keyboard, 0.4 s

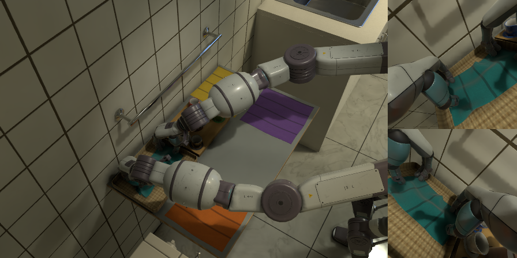R -139 1252 907, -2 100 -2, -93 -1 38, 40, tips 21 28 153, 30 88 155, 6 89 154. L -257 1252 759, -1 100 1, 73 2 -68, 40, tips 22 -28 152, 30 -89 154, 6 -88 154. Base. Camera 1278, -2 78 63, 100 2 0

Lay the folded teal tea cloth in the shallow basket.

R> j1 x9 thumb 1 7 -1 index 0 -8 -2 middle 0 -1 0 L> l1 x5 thumb -1 -6 0 index 0 3 0 middle 0 2 0
